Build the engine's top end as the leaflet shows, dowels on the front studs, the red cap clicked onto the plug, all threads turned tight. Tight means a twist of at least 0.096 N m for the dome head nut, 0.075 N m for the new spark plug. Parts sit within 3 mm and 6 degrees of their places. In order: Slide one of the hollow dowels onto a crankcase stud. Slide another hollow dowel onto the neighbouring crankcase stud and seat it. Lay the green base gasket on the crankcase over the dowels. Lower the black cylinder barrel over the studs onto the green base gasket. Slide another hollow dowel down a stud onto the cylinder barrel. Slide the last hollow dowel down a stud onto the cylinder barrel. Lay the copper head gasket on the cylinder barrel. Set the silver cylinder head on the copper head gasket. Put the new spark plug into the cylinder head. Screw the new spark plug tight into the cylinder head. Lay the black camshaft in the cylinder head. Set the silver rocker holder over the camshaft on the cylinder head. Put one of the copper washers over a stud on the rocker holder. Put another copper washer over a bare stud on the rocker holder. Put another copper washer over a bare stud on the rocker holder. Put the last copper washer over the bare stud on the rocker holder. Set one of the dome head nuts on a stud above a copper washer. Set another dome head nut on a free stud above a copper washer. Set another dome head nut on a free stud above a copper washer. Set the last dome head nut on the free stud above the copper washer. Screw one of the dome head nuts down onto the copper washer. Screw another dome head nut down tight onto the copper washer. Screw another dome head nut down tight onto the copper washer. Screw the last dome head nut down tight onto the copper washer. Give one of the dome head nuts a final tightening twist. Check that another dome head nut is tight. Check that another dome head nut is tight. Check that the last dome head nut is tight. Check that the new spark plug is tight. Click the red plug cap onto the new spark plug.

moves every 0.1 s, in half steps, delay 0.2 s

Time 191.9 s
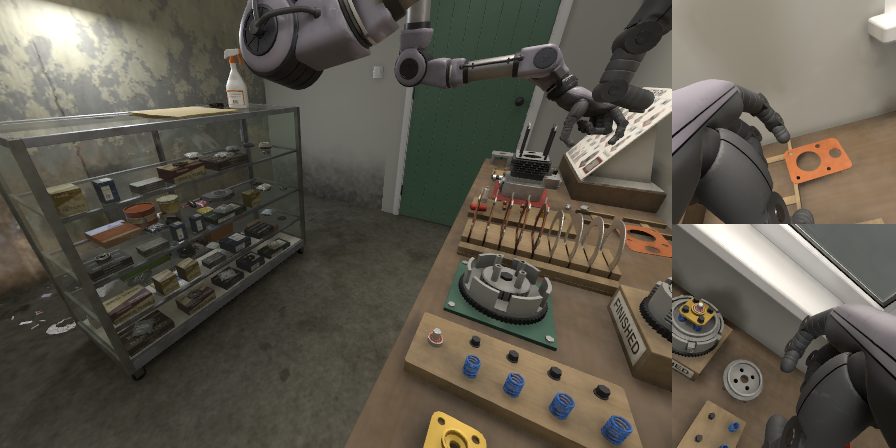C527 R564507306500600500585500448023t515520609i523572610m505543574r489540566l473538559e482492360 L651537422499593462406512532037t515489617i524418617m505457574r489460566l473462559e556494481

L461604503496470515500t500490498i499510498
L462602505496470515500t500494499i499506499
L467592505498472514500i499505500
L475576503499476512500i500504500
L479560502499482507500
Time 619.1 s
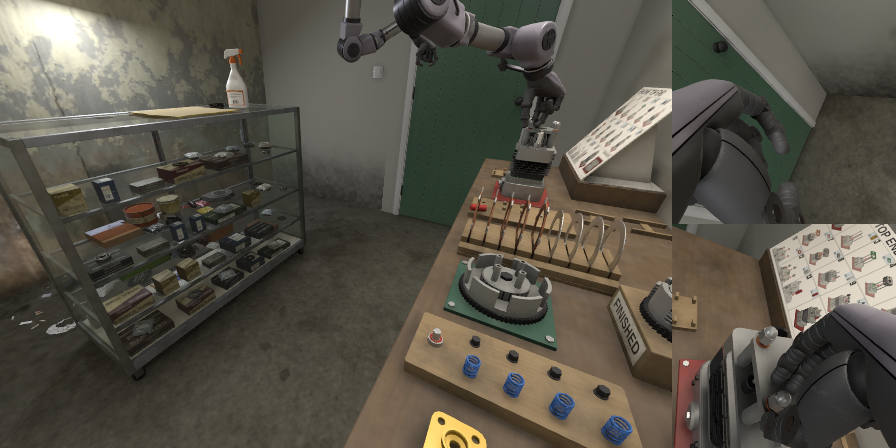C527 R643529468500600499581501559024t515527624i522566625m505566625r489540566l473537559e548463433 L605488634500600500406500467013t515473609i523434610m505457574r489460566l473463559e514472600

R501498498504404502500
R500498500504422502500
R500496500502454501500
hold
R498500499
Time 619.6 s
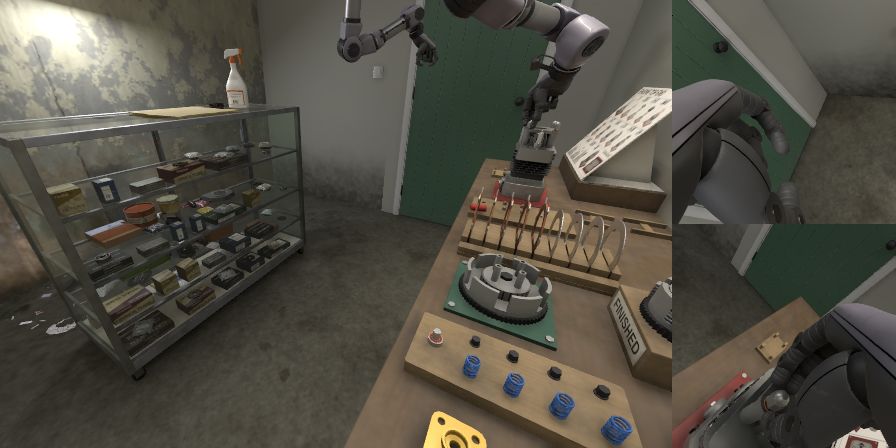C527 R643529468501600500519500598024t515527624i522566625m505566625r489540566l473537559e564459425 L605488634500600500406500467013t515473609i523434610m505457574r489460566l473463559e514472599

hold
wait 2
Rt500502501i500497500m500496500
Rt500503501i500496500m500495500
Rt500504500i500496500m500495500
Rt500505500i500495500m500495500
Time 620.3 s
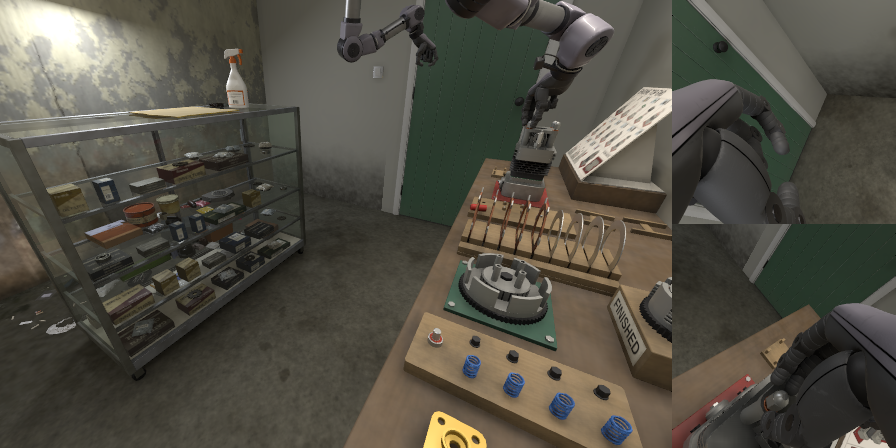C527 R643529468500600500516500599020t515528625i522564625m505563625r489540566l473537559e566459425 L605488634500600500406500467013t515473609i523434610m505457574r489460566l473463559e514472600

Rt500505500i500496500m500495500
Rt500504500i500495500m500495500
Rt500501500i500495500m500494500
Ri500499500m500494500
Rt501506499i500498499m500498499
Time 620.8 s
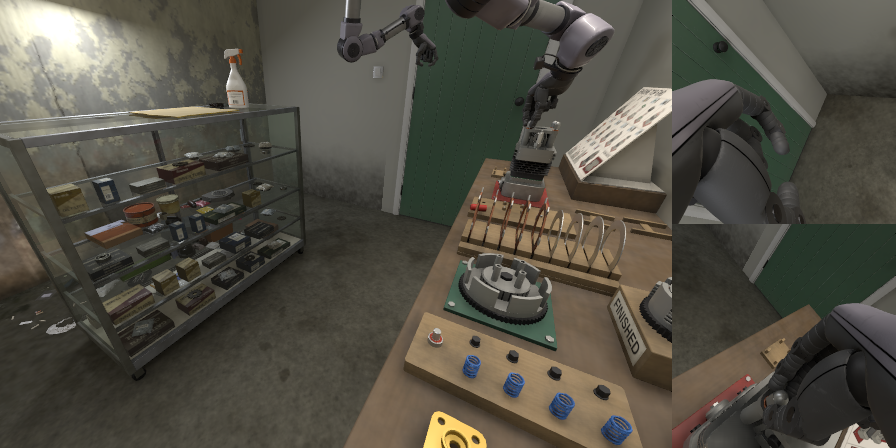C527 R643528468500600500516500599010t515533625i521559626m505557626r489540566l473537559e566459425 L605488634500600500406500467013t515473609i523434610m505457574r489460566l473463559e514472600

Rt501515496i500494498m500496497r500500498l500501498
Rt502518494i499492497m500495496r500500497l500500497
hold
R499500502500504500500i499490497m500493497r500500497l500500498
R499500502500514500500r500500497l500500498
R499502502500532500500t502516495l500500498
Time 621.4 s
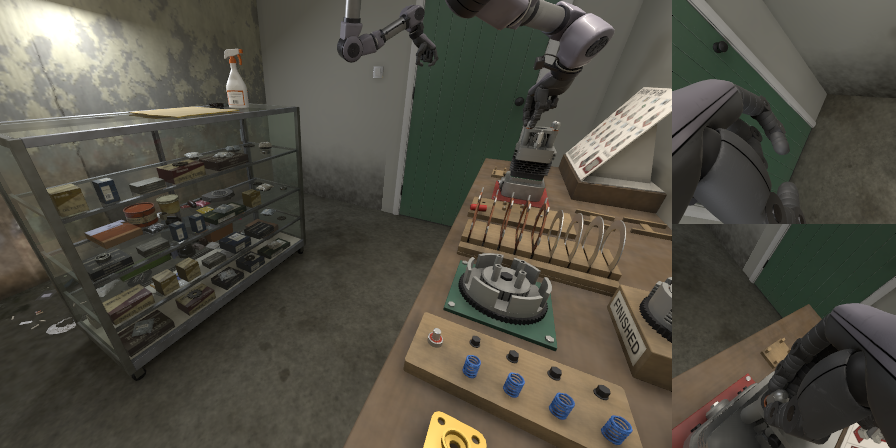C527 R643529467500600500516500599006t515535624i521558625m505555625r489540563l473537557e566459425 L605488634500600500406500467013t515473609i523434610m505457574r489460566l473463559e514472600

R499502502500554500500t502518494r500500497l500500498
R499502502500578500500t502519493i499490496m500493496l500501498
R499502502500598500500t503521492i499489496m500492496r500501497l500501498
R501502503500610500500t504523491i499488495l500501498
R501502503498612499500
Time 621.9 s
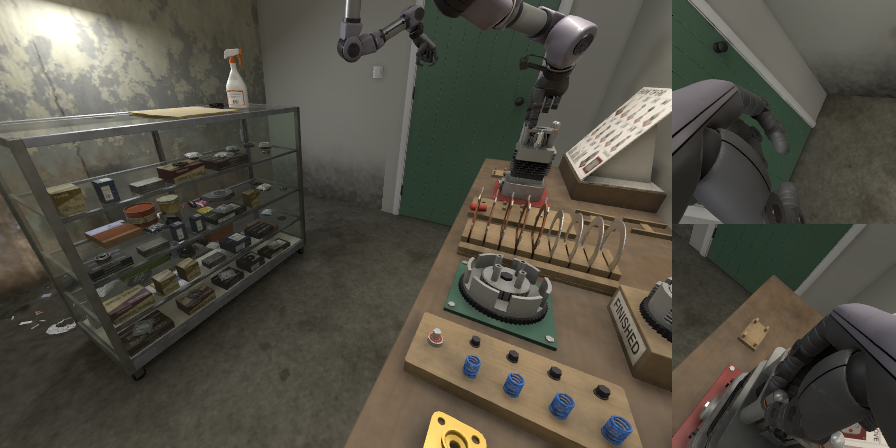C527 R643529468499600500561501579006t514535624i521558626m505554625r489540558l473538553e552461428 L605488634500600500406500467013t515473609i523434610m505457574r489460566l473463559e514472600

R501500503498612499500r500501499l500501499
R501500503498612499500
R503502503498614499500
R503500503498614499500
R503500503496614498500
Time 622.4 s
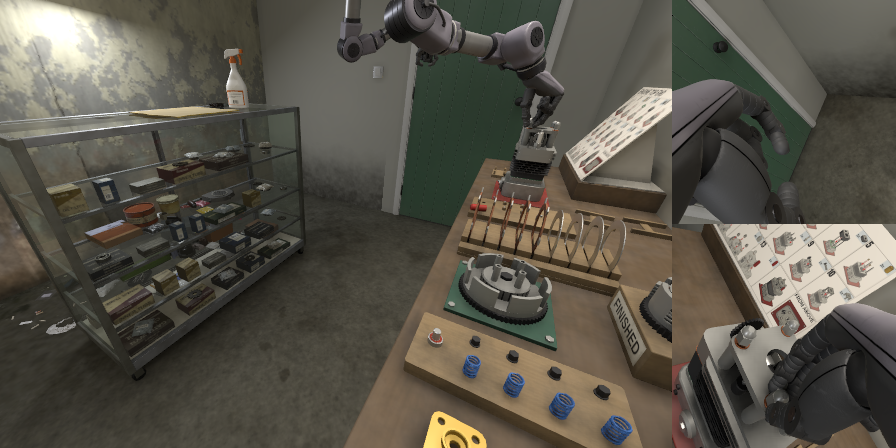C527 R643529468499600501599501487005t514535624i521558625m505554625r488542556l472539551e540471456 L605488634500600500406500467013t515473609i523434610m505457574r489460566l473463559e514472599

R503500503496614498500
R504500502498614499500
R504500502499612502500
R504500502499606502500
R504500502497590501500t506522492r500501499l500501499
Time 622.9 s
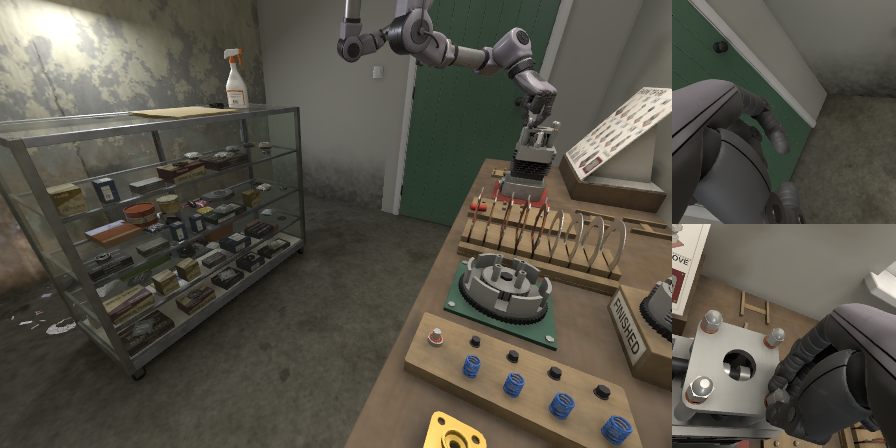C527 R643529468500600501548501412005t513535624i521558625m505554625r488542556l472539551e550475475 L605488634500600500406500467013t515473609i523434610m505457574r489460566l473463559e514472599

R504498502497562501500
R504498500499530502500
hold
hold
R504500500t503517494i499490496m500494497
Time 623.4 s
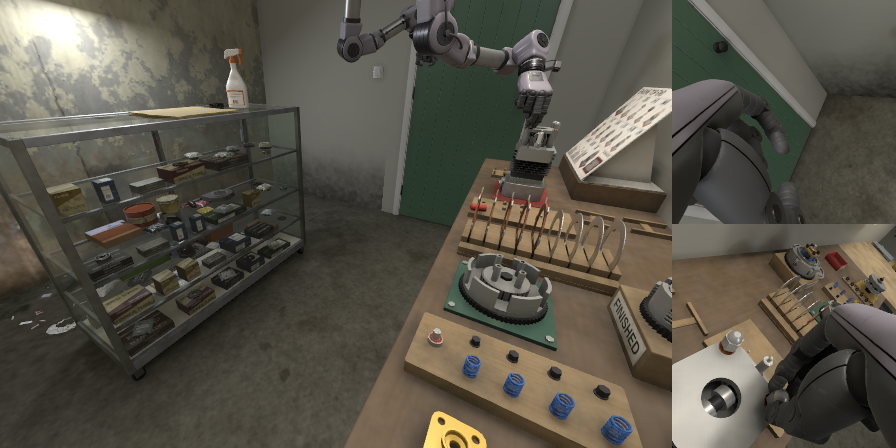C527 R643529468500600500481500402005t515536624i521558625m505554625r488543555l472540550e567474481 L605488634500600500406500467013t515473609i523434610m505457574r489460566l473463559e514472599

Rt501506498i500497499m500498499
R504500500500496500500t500499500i500501500m500501500
R504500500500494500500
R504500502500486500500i500501500m500501500
R504500502500474500500t501500500i500501500m500501500
R502500501502452501500t501497500i500503500m500503500
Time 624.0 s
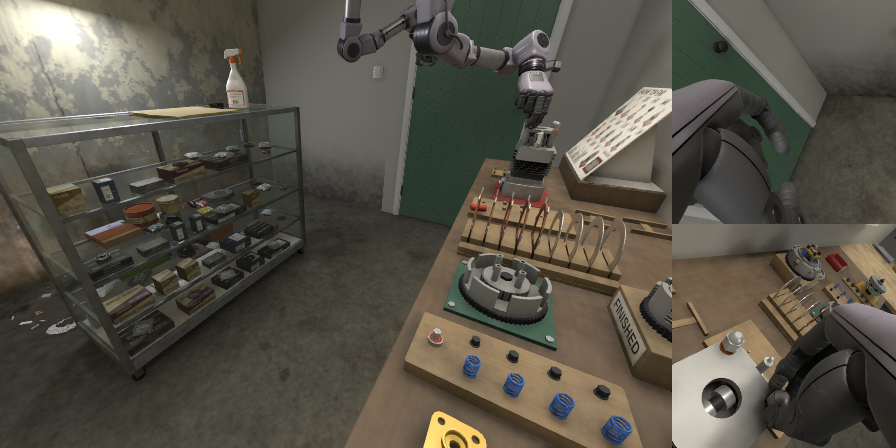C527 R643529468500600500485500401009t514533625i522560626m505556625r488543555l472540550e567474481 L605488634500600500406500467013t515473609i523434610m505457574r489460566l473463559e514472600

R502500501502432501500t501493500i501506500m500509500r500499503l500499503
R502500501501410498500t500493500i501506500m500511499r500499505l501498505
R499500502501398498500t500496500m500509499r500499505l501498506
R496500498500392500500i500501500m500503500r500499505l500499505
R498500499501390498500r500499505l500499504
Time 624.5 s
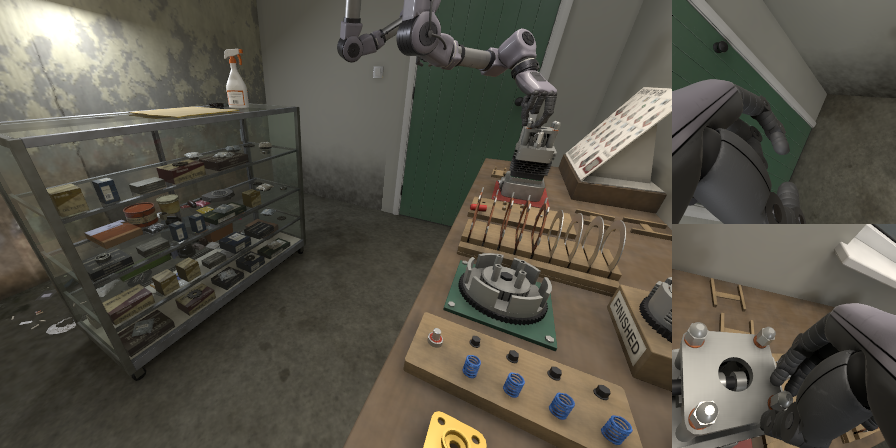C527 R644529468499600500544500410024t515527625i522566626m505566625r488542559l473539554e555475477 L605488634500600500406500467013t515473609i523434610m505457574r489460566l473463559e514472600

R498500499501388498500m500498501r500499505
R498500499503390499500r500499503
R498500499503390499500m500499500
R498500499502388501500
R498500499502390501500
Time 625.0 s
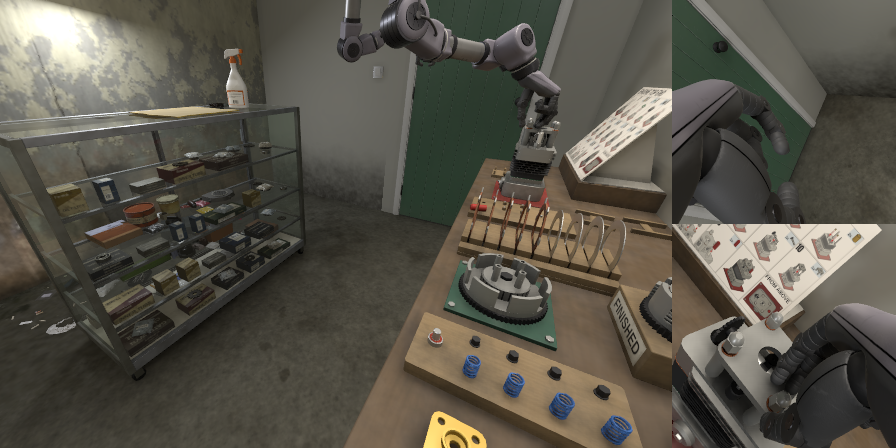C527 R643529468499600500600501493025t515527625i522566626m505567626r489540566l473537559e540471456 L605488634500600500406500467013t515473609i523434610m505457574r489460566l473463559e514472600

R501498498502388501500
R499498497502388501500
R501498498504392502500
R501498498504402502500
R500498500503424503500
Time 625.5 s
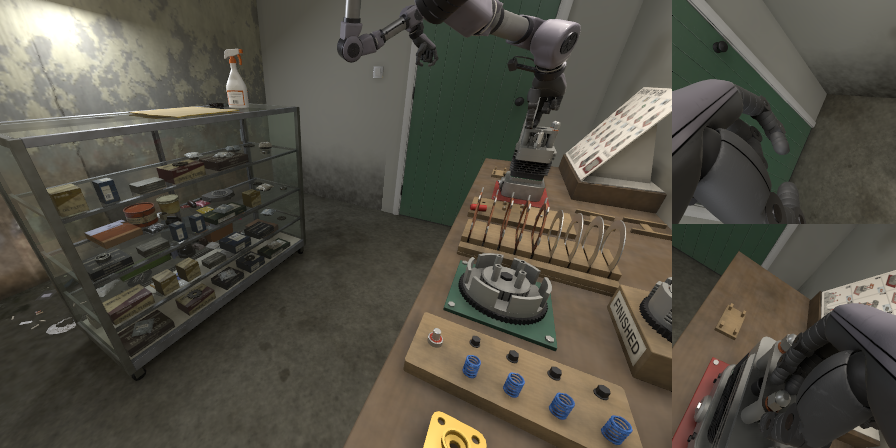C527 R643529468501600498557501582024t515527625i522566626m505566625r489540566l473537559e553461428 L605488634500600500406500467013t515473609i523434610m505457574r489460566l473463559e514472600

R499498502503454503500
R500498500501484503500
hold
hold
R500502500500464500500
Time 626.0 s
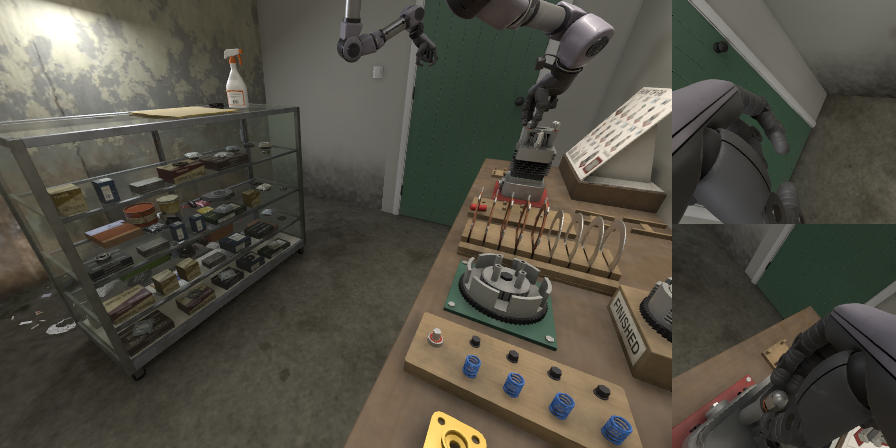C527 R643529468500600500514500599024t515527625i522566626m505566625r489540566l473537559e567459426 L605488634500600500406500467013t515473609i523434610m505457574r489460566l473463559e514472599

R499502497500436500500
R502498501502450501500
hold
hold
hold
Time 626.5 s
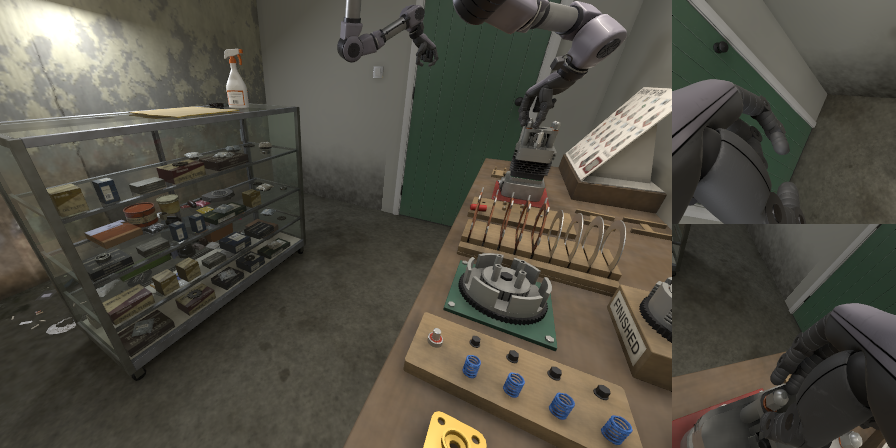C527 R643529468500600500483500598024t515527625i522566626m505566625r489540566l473537559e574461430 L605488634500600500406500467013t515473609i523434610m505457574r489460566l473463559e514472599

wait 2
Rt500504500i500496500m500496500
Rt500506500i499494500m500495500
Rm500495500
Rt500505500i499494500m500495500
Rt500505500i499494500m500495500
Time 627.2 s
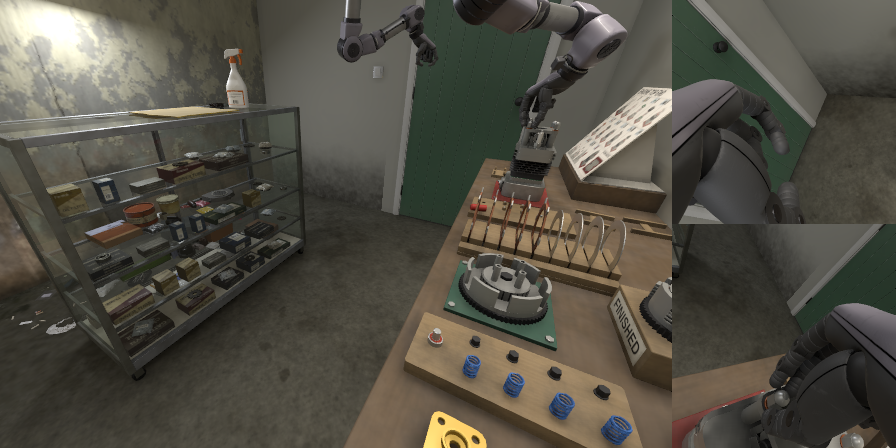C527 R643529468500600500483500599016t515531625i522562626m505562625r489540566l473537559e574461430 L605488634500600500406500467013t515473609i523434610m505457574r489460566l473463559e514472600

Rt500505500i499494500m500495500
Rt500500499i500499500m500494500
Rt500504499i500496499m500499500
Rt501512496i499492497m500496497r500500499l500500499
Rt502519494i499489496m500494496r500500497l500500497
R502500501500504500500
R502500501500514500500r500500497
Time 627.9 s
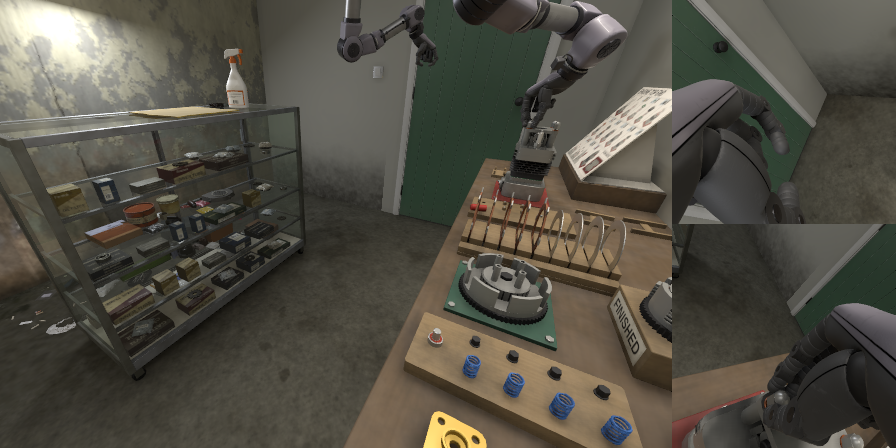C527 R643529468500600500483500599007t515534625i521557626m505556625r489540565l473537559e574461430 L605488634500600500406500467013t515473609i523434610m505457574r489460566l473463559e514472600

R502500501500532500500r500500497l500500498
R502500501500556500500i499489496l500500498
R500500500498578499500t503518494r500500497l500500498
R502500501498594499500r500501497l500501498
R501500503501606498500i499488496m500494497l500501498
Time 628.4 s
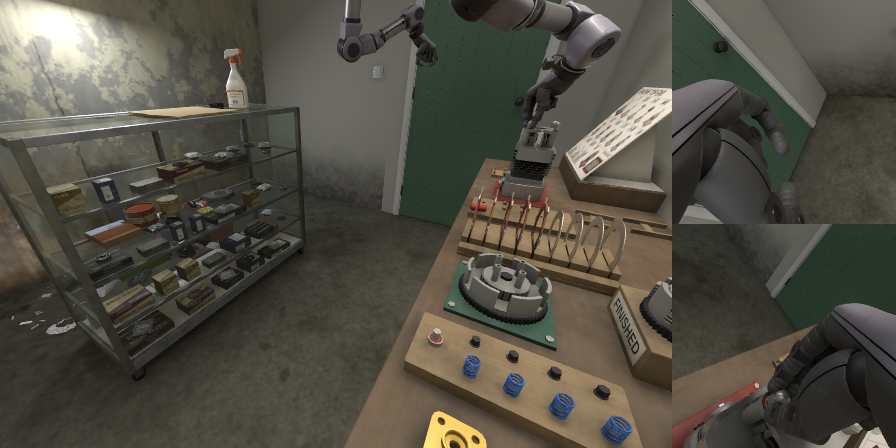C527 R643529468499600500507500600006t514535624i521557626m505555625r489540561l473537555e569460427 L605488634500600500406500467013t515473609i523434610m505457574r489460566l473463559e514472600

R501500503501608498500t503520493i499487495m500493497r500501498l500501498
R501500503501610498500t503523491i499486494m500492496r500501498
R502500501498608499500l500501499
R502500501498608499500i499487495r500501499
R504500502498610499500r500501499l500501499
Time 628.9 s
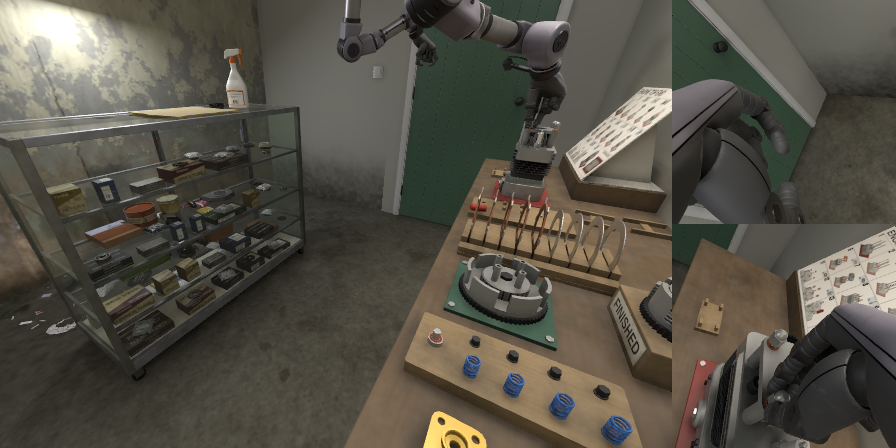C527 R643529468499600501586500551006t515535624i521557626m505555625r488541557l473539552e547464433 L605488634500600500406500467013t515473609i523434610m505457574r489460566l473463559e514472600

R504500502497608501500
R504500502497610501500
R504500502497610501500
R504500502497612501500
R504500502497608501500
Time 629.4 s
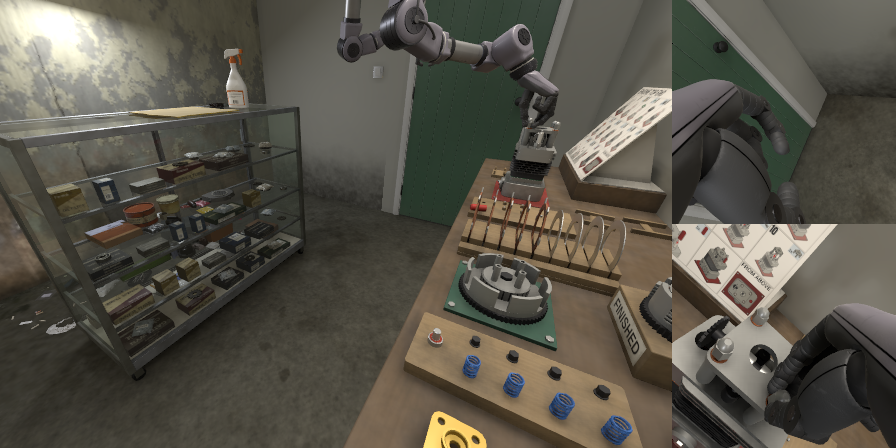C527 R643529468500600501584501445005t515536624i521557626m505555625r488543556l472540551e544474468 L605488634500600500406500467013t515473609i523434610m505457574r489460566l473463559e514472599

R504500502499608502500
R503500499499600502500
R502498501499588502500
R502498501498562504500
R502498501498530504500
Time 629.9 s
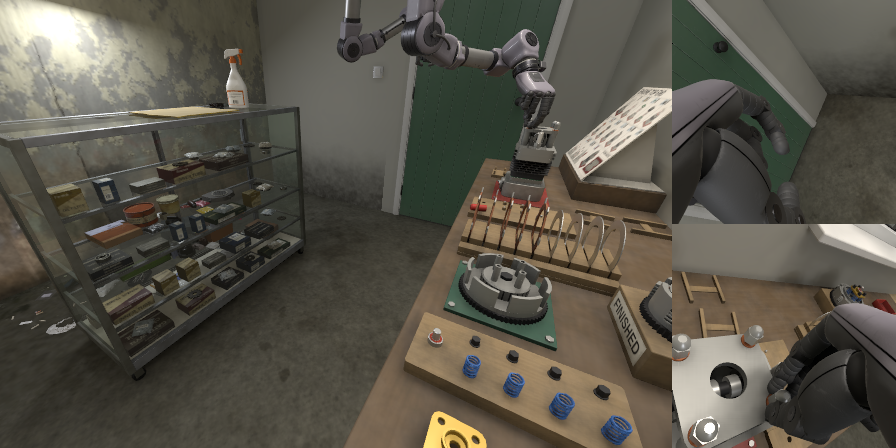C527 R643529468501600500502500400005t514536624i521557626m505556625r488543556l472540551e564475480 L605488634500600500406500467013t515473609i523434610m505457574r489460566l473463559e514472599

R502498501
hold
Rt503515495i499490496m500494497l500501500
Rt502508498i500495498m500497499
R502500501502498501500t500501500i500499500m500499500l500499500
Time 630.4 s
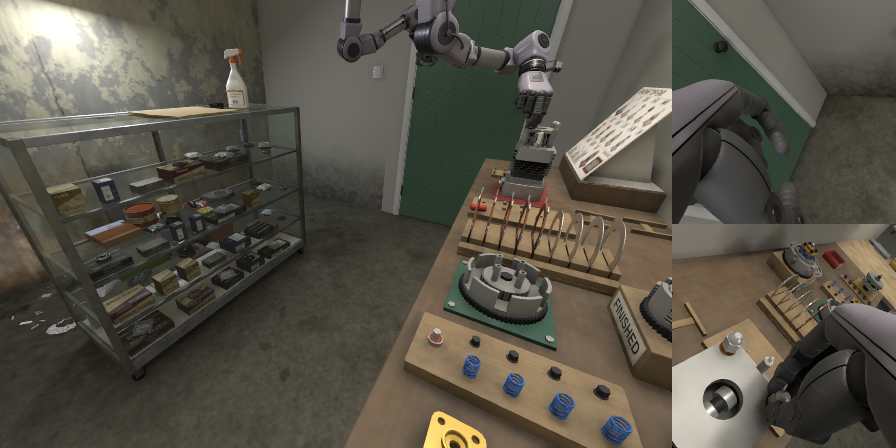C527 R643529468500600499481499402006t514536624i521557626m505556625r488543556l472540551e568474481 L605488634500600500406500467013t515473609i523434610m505457574r489460566l473463559e514472600

Rt499500500i500501500m500501500l500499500
R502500501500496500500t500500499
R502500501500490500500t500500499m500501499
R502500501500480500500t501499500i500500499m500501500
R502500501500464500500t501495500i500504500m500505500r500500501
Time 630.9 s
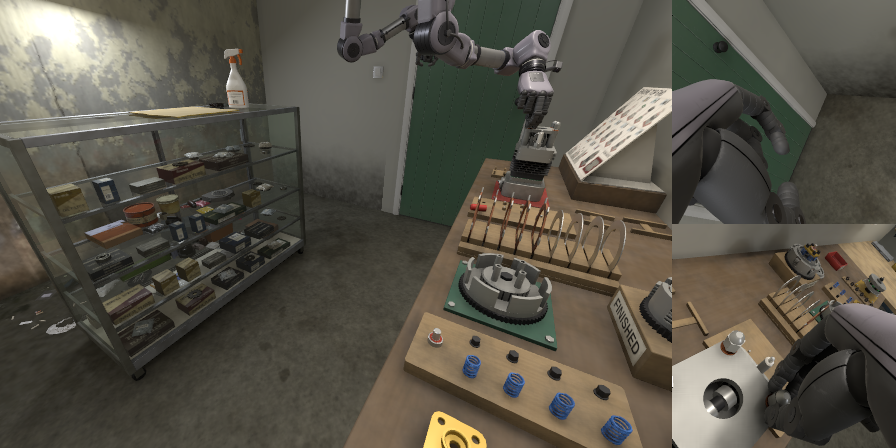C527 R643529468500600500484500401010t514534624i521559626m505558625r488543556l472539551e567474481 L605488634500600500406500467013t515473609i523434610m505457574r489460566l473463559e514472600

R502500501500444500500t501491500i501510499m500509500r500498505l500499504
R499502502502422501500t501494500i501508500m500509499r500497506l500498506
R496502500502404501500t500498500i500504500m500505500r500498507l500499506
R496500498501394498500m500501500r500499505l500499504
R498500499501392498500i500499500m500498500r500500504l500500503
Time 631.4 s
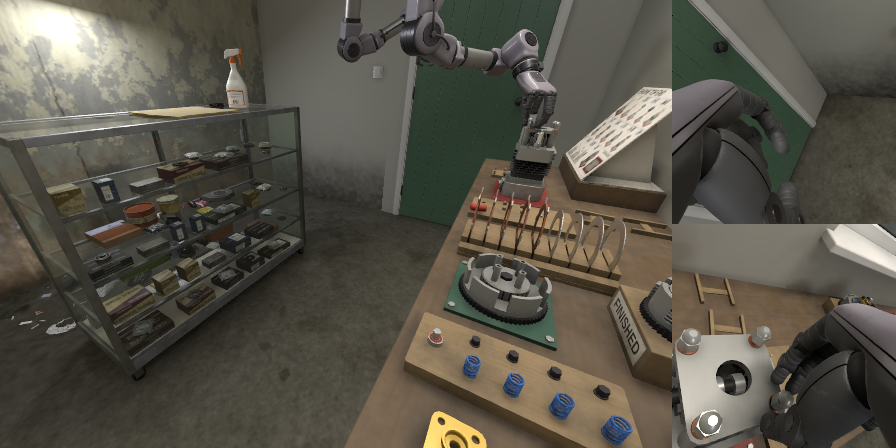C527 R644529468499600500535501406026t515526624i522567625m505567625r489540561l473538555e557475478 L605488634500600500406500467013t515473609i523434610m505457574r489460566l473463559e514472600

R498500499501392498500
R498500499501390498500
R498500499503390499500
R498498499503390499500
R498498499503392499500
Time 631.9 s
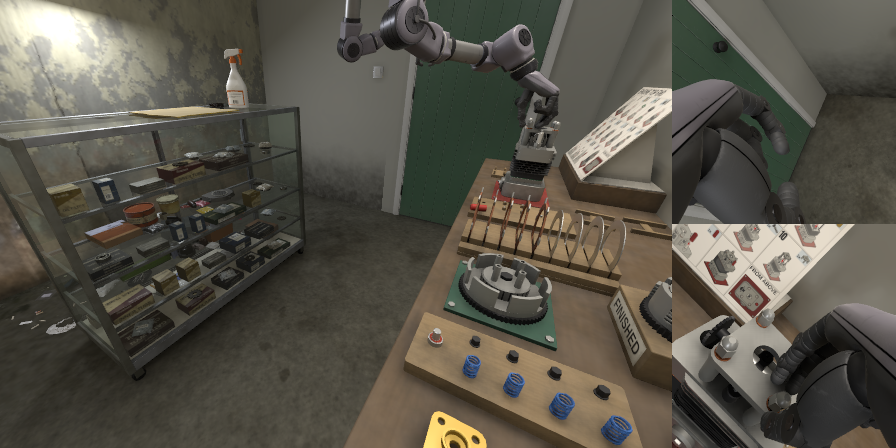C527 R643529468499600500600501490024t515527624i522567626m505566625r489540566l473538559e540471453 L605488634500600500406500467013t515473609i523434610m505457574r489460566l473463559e514472600

R498500499502392501500
R499500497502390501500
R499498497502392501500
R498498499502398501500
R500498500504410502500
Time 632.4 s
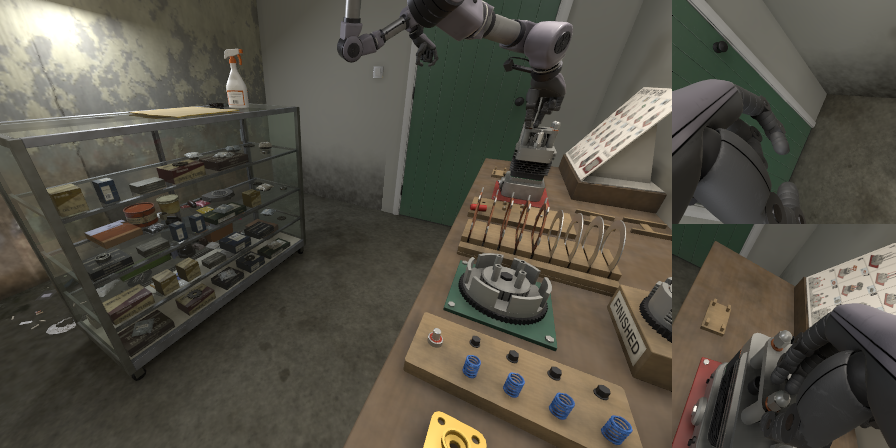C527 R643529468500600499561501579024t515527624i522567626m505566625r489540566l473538559e554461427 L605488634500600500406500467013t515473609i523434610m505457574r489460566l473463559e514472600

R500498500503436503500
R500498500503472503500
hold
hold
R500500500500500500500
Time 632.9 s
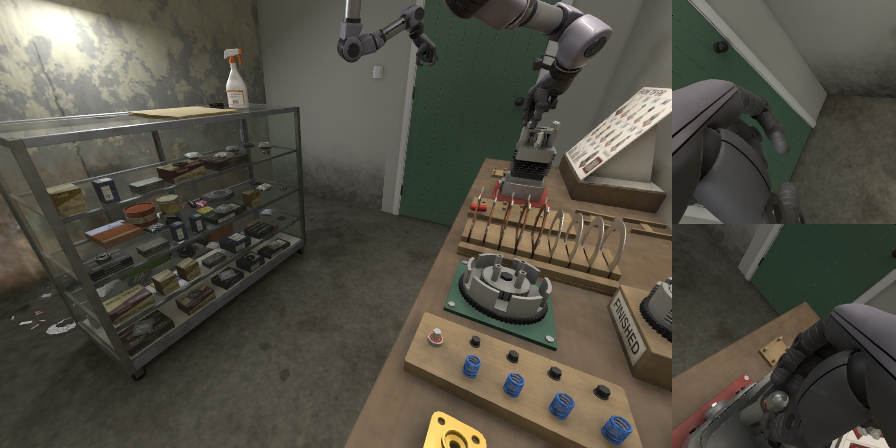C527 R643529468500600500519500598024t515527624i522567626m505566625r489540566l473538559e566459425 L605488634500600500406500467013t515473609i523434610m505457574r489460566l473463559e514472599

Rt500503500i500495499m500497500
R500500500t500505500i499494499m500496500
Ri499495500m500496500
Rt500504500i500496500m500496500
Rt500504500i500496500m500496500
Rt500499500i500495500m500496500
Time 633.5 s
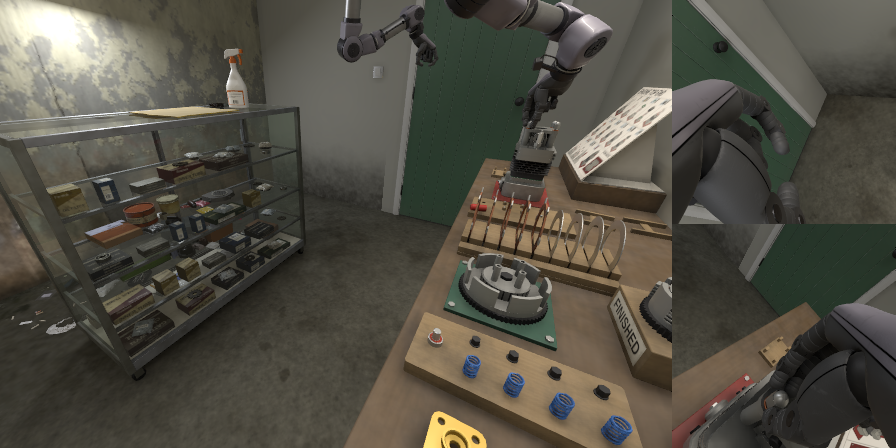C527 R643529468500600500519500598015t515532624i522561625m505562625r489540566l473538559e566459425 L605488634500600500406500467013t515473609i523434610m505457574r489460566l473463559e514472600

Rt500499500i500496500m500496500
R500500500i500501500m500496500
Rm500496501
Rm500496500
Rm500495500
